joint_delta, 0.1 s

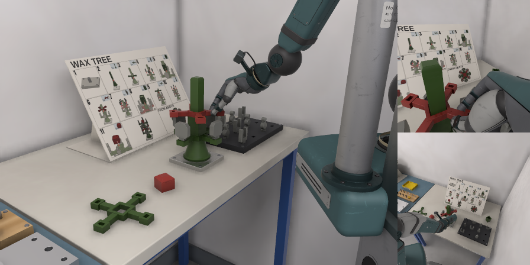R joints -44 9 143 -24 54, 372 351 945, -4 64 -77, 100 7 0, 2, tips 15 34 124, 16 59 126, 7 44 65. Torso joints 580. Base. Camera -572 439 1220, 94 -5 -34, -5 -100 1

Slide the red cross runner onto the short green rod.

R500499500501500498t501502499i501496500m500500500 B500500500
